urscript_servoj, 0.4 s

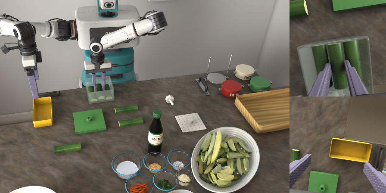R joints 128 55 -106 87 -70 106 -63, 460 -353 212, 0 0 -100, -100 -7 0, 128. L joints 120 -4 -107 106 -64 65 -76, 285 -77 39, 0 0 -100, 7 -100 0, 33. Torso joints 353. Base. Camera 1623 -128 1022, -77 17 -61, 19 98 3
servoj([2.2278, 0.9659, -1.8542, 1.5163, -1.2214, 1.8557, -1.0967]) # right
rq_move(0) # right
servoj([2.0903, -0.0763, -1.8636, 1.8586, -1.1209, 1.1413, -1.3180]) # left
rq_move(190) # left
set_torso([0.353])
set_base([0.000, 0.000, 0.0000])

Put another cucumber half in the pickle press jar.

servoj([2.0888, -0.0757, -1.8646, 1.8580, -1.1218, 1.1403, -1.3188]) # left
rq_move(178) # left
set_base([0.000, 0.000, 0.0002])
